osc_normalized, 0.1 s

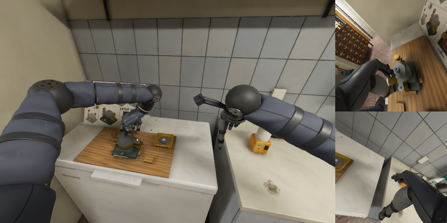R 561 4 221, 0 0 -100, 100 0 0, 96, tips 15 -12 123, 21 106 124, 4 106 125, -13 107 122, -28 104 102. L 516 384 143, -1 0 -100, 57 -82 -1, 19, tips 15 -29 125, 24 -63 126, 6 -64 125, -11 -42 56, -22 -42 51. Base. Camera 134 35 554, 78 35 -52, 40 -92 0

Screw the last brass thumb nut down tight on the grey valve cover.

[0.000, 0.000, 0.000, 0.000, 0.000, 0.000, -1.00, 0.000, 0.000, 0.000, 0.000, 0.000, 0.000, 0.000, 0.000, 0.000, 0.000, 0.000, 0.000, 0.000, 0.000, 0.000, 0.015, -0.026, -0.027, 0.001, 0.000, 0.047, 0.91, 0.000, 0.000, 0.000, 0.000, 0.000, 0.000, 0.000, 0.000, 0.000, 0.000, 0.000, 0.000, 0.000, 0.000, 0.000, 0.000, 0.000, 0.000]
